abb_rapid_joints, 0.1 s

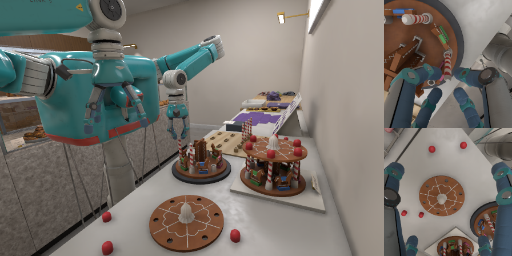R joints 78 71 -51 129 107 -100 -13, 334 -246 1136, 0 0 -100, 0 100 0, 126, tips 0 -73 123, 72 0 123, 0 72 123, -72 0 123. L joints 102 36 -97 126 -88 65 3, 292 67 999, 1 0 -100, -25 -97 0, 26, tips 0 20 123, 20 0 123, 0 -20 123, -20 0 123. Torso joints 516. Base. Camera 671 -536 1224, -45 85 -27, 89 45 -5
T_ROB_R: MoveAbsJ [77.6,71.3,-51.5,129.4,106.6,-99.9,-12.8], vmax, fine, tool0;
T_ROB_R: g_MoveTo 126.1;
T_ROB_R: Set_thumb [0.0,-72.6,123.2];
T_ROB_R: Set_index [72.4,0.0,123.3];
T_ROB_R: Set_middle [0.0,72.4,123.3];
T_ROB_R: Set_ring [-72.4,0.0,123.3];
T_ROB_L: MoveAbsJ [102.3,35.8,-96.7,125.7,-88.1,64.6,3.2], vmax, fine, tool0;
T_ROB_L: g_MoveTo 26.0;
T_ROB_L: Set_thumb [0.0,19.6,123.0];
T_ROB_L: Set_index [19.7,0.0,123.1];
T_ROB_L: Set_middle [0.0,-19.8,122.8];
T_ROB_L: Set_ring [-19.5,0.0,122.9];
Set_torso [516.4];
Set_base [0.0,0.0,0.0];

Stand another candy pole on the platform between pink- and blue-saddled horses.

T_ROB_R: MoveAbsJ [77.7,71.1,-51.5,129.3,106.6,-99.9,-12.7], vmax, fine, tool0;
T_ROB_L: MoveAbsJ [102.8,44.4,-95.9,127.5,-84.8,66.1,-2.8], vmax, fine, tool0;
T_ROB_L: g_MoveTo 26.2;
T_ROB_L: Set_thumb [0.0,19.9,122.7];
T_ROB_L: Set_index [19.9,0.0,123.0];
T_ROB_L: Set_middle [0.0,-20.0,122.8];
T_ROB_L: Set_ring [-20.1,0.0,122.9];
Set_base [0.2,0.0,0.0];
